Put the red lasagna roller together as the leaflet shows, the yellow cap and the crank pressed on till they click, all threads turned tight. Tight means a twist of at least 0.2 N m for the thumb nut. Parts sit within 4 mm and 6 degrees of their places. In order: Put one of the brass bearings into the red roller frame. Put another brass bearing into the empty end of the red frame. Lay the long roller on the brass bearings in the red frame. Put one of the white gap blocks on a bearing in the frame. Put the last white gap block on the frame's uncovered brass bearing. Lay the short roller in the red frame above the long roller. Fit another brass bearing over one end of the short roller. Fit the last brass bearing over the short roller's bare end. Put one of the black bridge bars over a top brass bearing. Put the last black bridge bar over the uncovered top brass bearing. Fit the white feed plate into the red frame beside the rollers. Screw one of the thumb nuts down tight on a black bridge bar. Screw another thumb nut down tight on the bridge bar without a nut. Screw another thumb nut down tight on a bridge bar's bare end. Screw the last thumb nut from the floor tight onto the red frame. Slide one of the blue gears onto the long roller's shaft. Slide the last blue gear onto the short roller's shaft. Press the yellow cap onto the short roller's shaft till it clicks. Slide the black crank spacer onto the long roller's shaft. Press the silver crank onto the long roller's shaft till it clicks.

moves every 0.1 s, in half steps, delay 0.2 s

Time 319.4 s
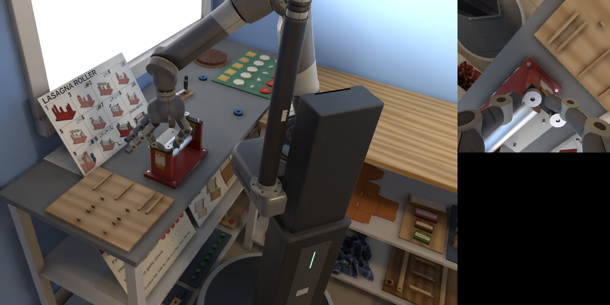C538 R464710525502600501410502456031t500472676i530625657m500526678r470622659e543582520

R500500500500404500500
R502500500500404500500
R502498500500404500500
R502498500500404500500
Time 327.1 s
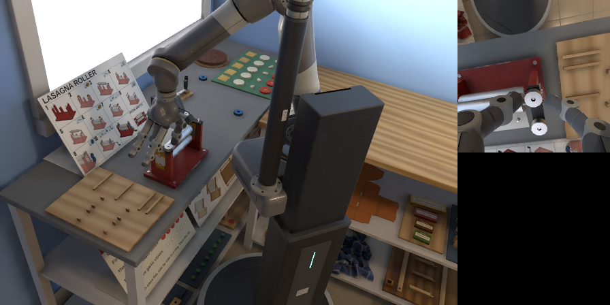C538 R465710525501600502452502412030t500472676i530623659m500526678r470623659e543582520

R502500500500406500500
R502500500500408500500
R502502500500408500500
R502504500500408500500
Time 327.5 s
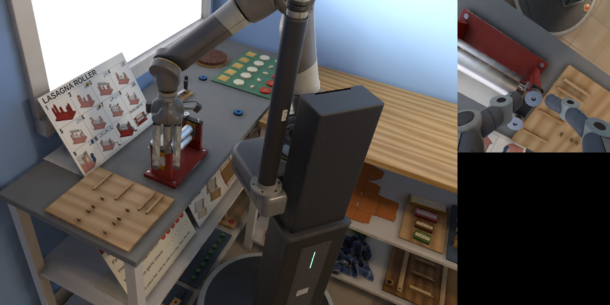C538 R465710525499600502533502406030t500472676i530622659m500526678r470623659e544581521

R500506500500408500500
R500504500500432500500
R500502500500470500500
hold
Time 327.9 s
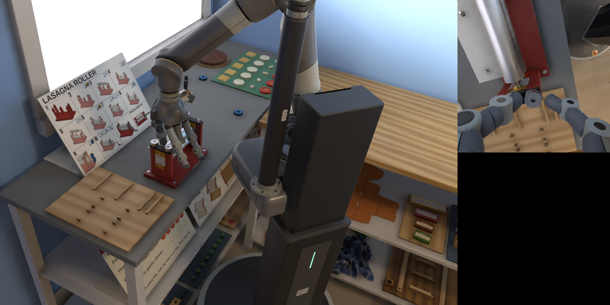C538 R465711525498600501583502444030t500472676i530622659m500526678r470623659e545581521

hold
R502500500500504500500t500504500i500502498m500495500r500502498
R502500500500506500500
R500500500500510500500t500504500m500495500
